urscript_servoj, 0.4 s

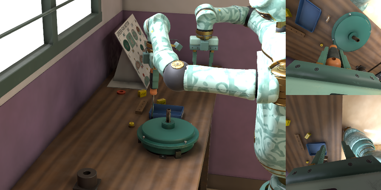R joints 117 75 -91 132 -119 120 -83, 381 -310 191, 0 0 -100, -99 -17 0, 52. L joints 100 0 -70 74 134 -141 -36, 528 -30 203, 2 2 -100, -32 95 2, 33. Torso joints 233. Base. Camera 243 1558 801, 19 -91 -37, -98 -21 1
servoj([2.0473, 1.3109, -1.5900, 2.3042, -2.0804, 2.0908, -1.4463]) # right
rq_move(134) # right
servoj([1.7414, 0.0079, -1.2224, 1.2930, 2.3454, -2.4558, -0.6253]) # left
rq_move(179) # left
set_torso([0.233])
set_base([0.000, 0.000, 0.0000])

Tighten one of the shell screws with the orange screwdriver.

servoj([2.0505, 1.3112, -1.5886, 2.3037, -2.0795, 2.0943, -1.4490]) # right
servoj([1.7251, 0.0131, -1.2033, 1.3061, 2.3351, -2.4689, -1.2325]) # left
rq_move(203) # left
set_torso([0.232])
set_base([0.000, 0.000, -0.0001])
